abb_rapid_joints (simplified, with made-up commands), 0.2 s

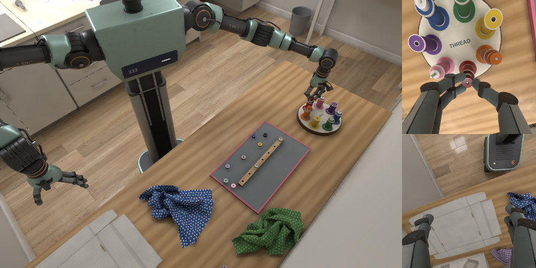R joints -19 111 111 -78 65 112, 415 -455 272, 0 0 -100, 0 100 0, 126, tips 0 -75 146, 12 74 147, -12 74 147. L joints 11 63 50 62 -82 49, 369 726 110, 0 0 -100, -10 -99 0, 9, tips 0 13 145, 12 -14 146, -12 -12 147. Torso joints 808. Base. Camera 964 -183 1056, -55 25 -80, 45 89 -3
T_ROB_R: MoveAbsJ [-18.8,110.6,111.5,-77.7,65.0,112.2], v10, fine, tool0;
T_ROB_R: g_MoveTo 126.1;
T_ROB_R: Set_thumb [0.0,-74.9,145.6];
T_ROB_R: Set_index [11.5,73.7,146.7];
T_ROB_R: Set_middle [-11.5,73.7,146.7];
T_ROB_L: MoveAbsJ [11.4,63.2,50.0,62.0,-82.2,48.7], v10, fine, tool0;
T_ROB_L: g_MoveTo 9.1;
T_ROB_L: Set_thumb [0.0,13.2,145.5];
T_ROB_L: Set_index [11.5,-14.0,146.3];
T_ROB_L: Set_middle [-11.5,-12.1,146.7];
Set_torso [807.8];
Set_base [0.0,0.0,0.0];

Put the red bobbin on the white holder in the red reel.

T_ROB_R: MoveAbsJ [-18.8,110.5,111.5,-77.8,65.1,112.2], v10, fine, tool0;
T_ROB_L: MoveAbsJ [11.9,62.5,49.2,61.2,-81.9,48.2], v30, fine, tool0;
T_ROB_L: g_MoveTo 0.0;
T_ROB_L: Set_thumb [0.0,6.2,142.5];
T_ROB_L: Set_index [11.5,-8.9,144.3];
T_ROB_L: Set_middle [-11.5,-7.1,144.7];
Set_base [0.0,0.1,0.0];
